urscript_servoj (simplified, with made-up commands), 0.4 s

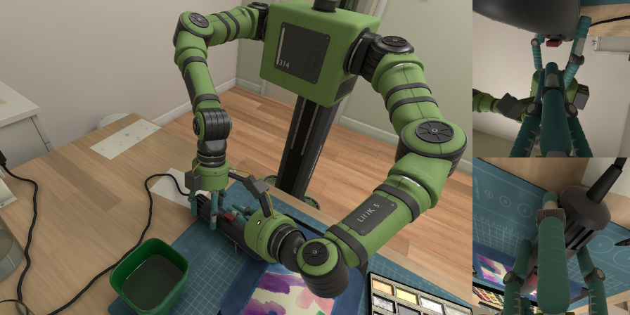R joints 94 -3 -116 67 -82 53 -83, 549 96 30, 20 19 -96, -44 -86 -26, 62. L joints 80 41 -105 54 -16 79 -79, 534 160 98, -16 -89 -42, 89 6 -45, 2. Torso joints 644. Camera 801 376 544, -58 -49 -65, -69 71 8
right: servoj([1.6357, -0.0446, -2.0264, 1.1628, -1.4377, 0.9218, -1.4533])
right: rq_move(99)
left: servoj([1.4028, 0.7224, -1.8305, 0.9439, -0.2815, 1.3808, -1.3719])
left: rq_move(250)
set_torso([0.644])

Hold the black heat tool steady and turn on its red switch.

right: servoj([1.6354, -0.0448, -2.0262, 1.1619, -1.4374, 0.9220, -1.4545])
right: rq_move(123)
left: servoj([1.3953, 0.7192, -1.8292, 0.9445, -0.2824, 1.3740, -1.3767])
left: rq_move(254)
